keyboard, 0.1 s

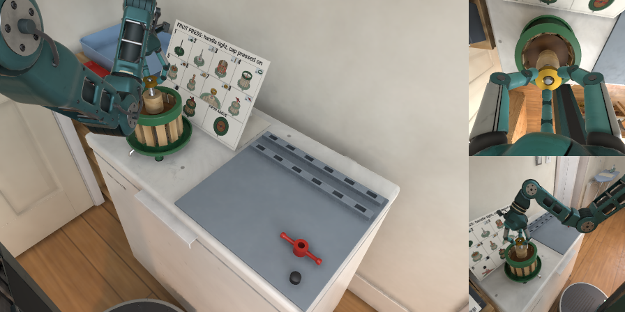R -239 549 861, 0 100 0, 41 0 -91, 37, tips 0 -25 151, 25 14 152, -23 13 151. Base. Camera 789, 1 71 71, 100 -1 0

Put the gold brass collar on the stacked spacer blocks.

> f9 x15
